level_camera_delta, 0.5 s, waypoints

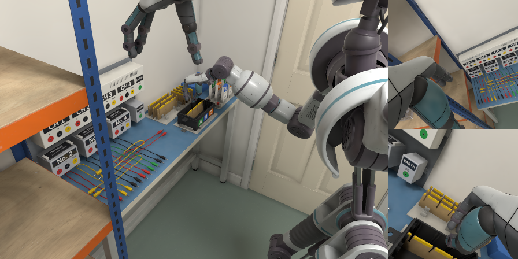R 12 729 1297, -14 99 9, -85 -17 51, 11, tips 21 42 153, 29 74 155, 6 74 155. L -53 234 617, 0 100 0, 96 0 -28, 119, tips 21 14 152, 30 -130 154, 6 -130 154. Base. Camera 1651, 2 58 81, 100 -4 0

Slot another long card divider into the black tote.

R382508538501501505501t500500500i500500500m500500500 L499501500500500500500t500500500m500500500 B500500500
